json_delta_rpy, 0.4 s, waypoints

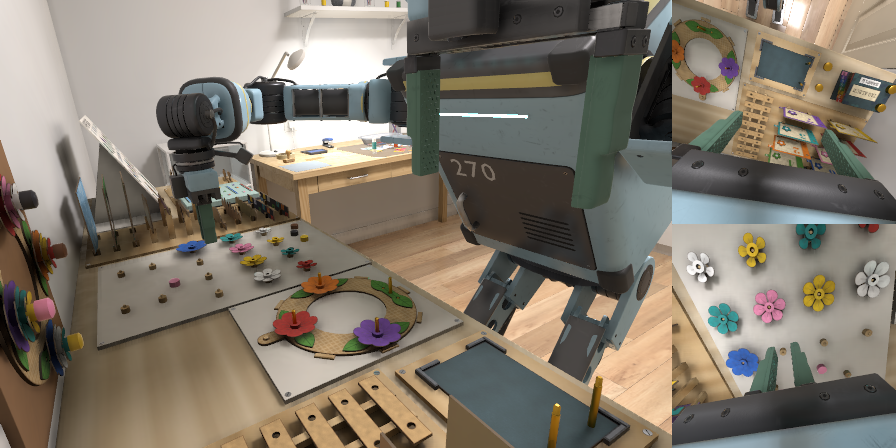R 543 -285 57, 0 1 -100, 9 100 1, 20. L 489 263 240, 0 0 -100, 0 100 0, 110. Base. Camera 712 424 298, -50 -80 -33, -83 55 -7

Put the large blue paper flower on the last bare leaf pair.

{"right": {"position": {"x": 16.2, "y": -70.8, "z": -9.5}, "rotation": {"roll": -0.1, "pitch": 0.0, "yaw": 0.8}}, "left": {"position": {"x": 0.1, "y": 0.0, "z": 0.0}}, "base": {"forward": -0.1, "left": -0.2, "turn_left": 0.0}}
